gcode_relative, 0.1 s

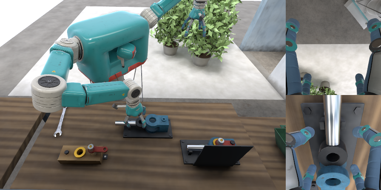R 398 -174 76, 5 5 -100, 0 100 5, 90, tips 0 -48 123, 48 0 123, 0 56 123, -56 0 123. L 309 372 349, 0 0 -100, 0 -100 0, 126, tips 0 73 123, 73 0 123, 0 -73 123, -73 0 123. Base. Camera 758 -487 727, -50 50 -70, 70 72 1

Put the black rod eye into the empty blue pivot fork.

T1 G91 G1 X-8.6 Y-8.9 Z0.0 A-0.5 B0.5 C0.0 S83.2
T1 M100 (middle) 0.0 -2.3 0.0
T1 M100 (ring) 2.1 0.0 0.0
